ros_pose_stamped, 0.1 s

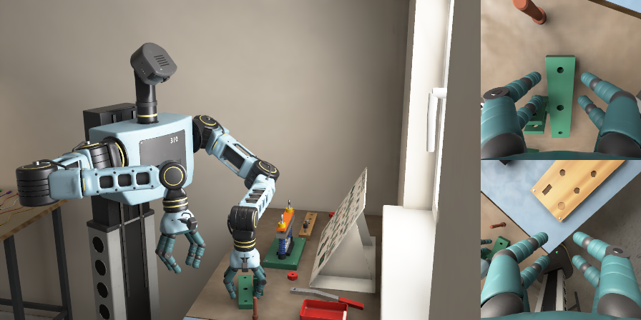R 443 -278 991, 16 -6 -98, -34 -94 0, 31, tips 19 -24 131, 19 24 131, -19 24 131, -19 -24 131. L 450 -40 814, 0 0 -100, -80 -60 0, 51, tips 19 34 131, 19 -34 131, -19 -34 131, -19 33 131. Base. Camera 1299 -1157 1581, -59 77 -26, 80 60 -2
right_pose: {position: {x: 0.4430, y: -0.2779, z: 0.9909}, orientation: {x: 0.981, y: -0.173, z: 0.085, w: 0.017}}
right_gripper: {position: 0.0315}
right_thumb: {thumb_x: 0.0186, thumb_y: -0.0240, thumb_z: 0.1308}
right_index: {index_x: 0.0186, index_y: 0.0237, index_z: 0.1313}
right_middle: {middle_x: -0.0186, middle_y: 0.0244, middle_z: 0.1310}
right_ring: {ring_x: -0.0186, ring_y: -0.0240, ring_z: 0.1309}
left_pose: {position: {x: 0.4505, y: -0.0399, z: 0.8142}, orientation: {x: 0.895, y: -0.446, z: -0.003, w: 0.000}}
left_gripper: {position: 0.0510}
left_thumb: {thumb_x: 0.0186, thumb_y: 0.0337, thumb_z: 0.1310}
left_index: {index_x: 0.0186, index_y: -0.0335, index_z: 0.1313}
left_middle: {middle_x: -0.0186, middle_y: -0.0337, middle_z: 0.1311}
left_ring: {ring_x: -0.0186, ring_y: 0.0332, ring_z: 0.1310}
base: {forward: 0.0000, left: 0.0000, turn_left: 0.000}

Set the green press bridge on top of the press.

right_pose: {position: {x: 0.4430, y: -0.2780, z: 0.9908}, orientation: {x: 0.981, y: -0.173, z: 0.085, w: 0.017}}
right_gripper: {position: 0.0318}
right_thumb: {thumb_x: 0.0186, thumb_y: -0.0241, thumb_z: 0.1309}
right_index: {index_x: 0.0186, index_y: 0.0240, index_z: 0.1313}
right_middle: {middle_x: -0.0186, middle_y: 0.0242, middle_z: 0.1314}
right_ring: {ring_x: -0.0186, ring_y: -0.0239, ring_z: 0.1308}
left_pose: {position: {x: 0.4513, y: -0.0404, z: 0.7970}, orientation: {x: 0.895, y: -0.446, z: 0.000, w: 0.000}}
left_gripper: {position: 0.0508}
left_thumb: {thumb_x: 0.0186, thumb_y: 0.0332, thumb_z: 0.1309}
left_index: {index_x: 0.0186, index_y: -0.0336, index_z: 0.1312}
left_middle: {middle_x: -0.0186, middle_y: -0.0332, middle_z: 0.1304}
left_ring: {ring_x: -0.0186, ring_y: 0.0330, ring_z: 0.1307}
base: {forward: 0.0001, left: 0.0000, turn_left: 0.000}
